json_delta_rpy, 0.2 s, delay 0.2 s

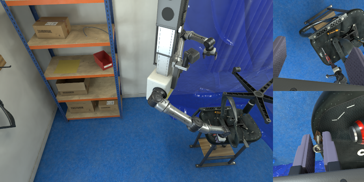R 634 -28 109, 0 0 -100, -46 89 0, 16. L 282 451 640, 25 22 -94, 97 -9 24, 94. Base. Camera 385 -1086 1585, -37 60 -72, 86 51 -1

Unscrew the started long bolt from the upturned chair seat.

{"right": {"position": {"x": 0.1, "y": -0.4, "z": 0.2}, "rotation": {"roll": 0.0, "pitch": -0.1, "yaw": -6.7}, "grip": 0.33}}
